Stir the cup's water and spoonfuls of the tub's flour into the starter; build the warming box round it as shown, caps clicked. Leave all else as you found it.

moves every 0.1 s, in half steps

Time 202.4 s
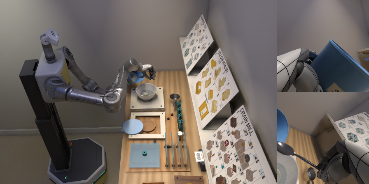C539 R503788652533594494569480569002t517542634i525560635m506560633r489557631e441760554 L463815696574540554512571431104t508514630i525378628m507379631r489381629e369842707

R450532556483498485500t494518493 Lt494473502
R449532558483498485500t494518493 Lt494473502
R454530551486500488500t494518493 Lt494473502
R461526541491500492500t494518493 Lt494473502
R469524532494498495500t494518493e503510533 Lt494473502
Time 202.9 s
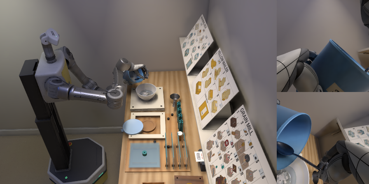C539 R492796666544588482567481572002t517542634i525560635m506560633r489557631e444765568 L463815696574541554512571431104t508514630i525378628m507379631r489381629e369842707

R476522524t494518493e502508529 Lt494473502
R479520522499500498500t494518493e500514523 Lt494473502
R480522520t494518493 Lt494473502
R480522520t494518493 Lt494473502
R480520520499500498500t494518493 Lt494473502
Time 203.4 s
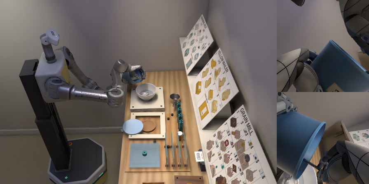C539 R487803672545587481566482573002t517542634i525560635m506560633r489557631e444769575 L463815696574541554512571431104t508514630i525378628m507379631r489381629e369842707

R480518520t494518493 Lt494473502
R482518519501500502500t494518493 Lt494473502
R485512514506500505500t494518493 Lt494473502
R491504507512500509500t495518493 Lt494473502
R496498501517500512500t495518493r500497499 Lt494473502
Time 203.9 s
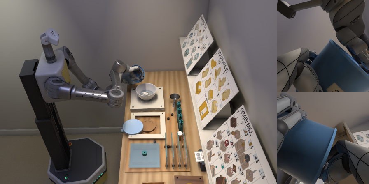C539 R483807677544588483567481572002t517542634i525560635m506560633r489557631e443773578 L463815696574541554512571431104t508514630i525378628m507379631r489381629e369842707

R498498497521500517500t495518493 Lt494473502
R499498496526500520500t495518493 Lt494473502
R499496496527500522500t495518493e493516468 Lt494473502
R504494492525500519500t495518493 Lt494473502
R507488487522498516500t495518493 Lt494473502
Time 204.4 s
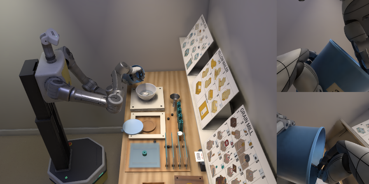C539 R483807677527596502570478568002t517542634i525560635m506560633r489557631e441777570 L463815696574540554512571431104t508514630i525378628m507379631r489381629e369842707

R512486480518500514500t495518493 Lt494473502
R519482475513500510500t495518493 Lt493473502
R524482469509500508500t495518493 Lt493473502
R525480468508500507500t495518493 Lt493473502
R527478464506500505500t495518494 Lt493473502
